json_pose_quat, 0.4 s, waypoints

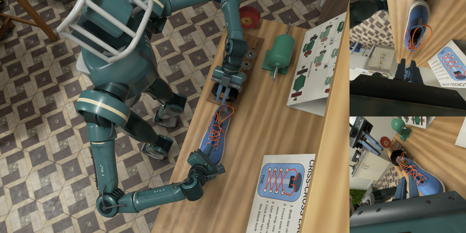R 432 -187 204, 7 83 -55, 79 -38 -48, 8. L 417 3 238, -4 -65 -76, 100 -8 1, 14. Base. Camera 471 -415 1252, -19 28 -94, 94 32 -10
{"right": {"position": [0.432, -0.187, 0.204], "rotation": [0.409, -0.798, -0.374, -0.235], "gripper": 0.008}, "left": {"position": [0.417, 0.003, 0.238], "rotation": [0.241, 0.691, 0.634, -0.251], "gripper": 0.014}, "base": [0.000, 0.000, 0.000]}

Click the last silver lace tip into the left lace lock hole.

{"right": {"position": [0.418, -0.221, 0.248], "rotation": [0.333, -0.815, -0.390, -0.269], "gripper": 0.009}, "left": {"position": [0.379, 0.041, 0.280], "rotation": [0.240, 0.691, 0.634, -0.252]}}
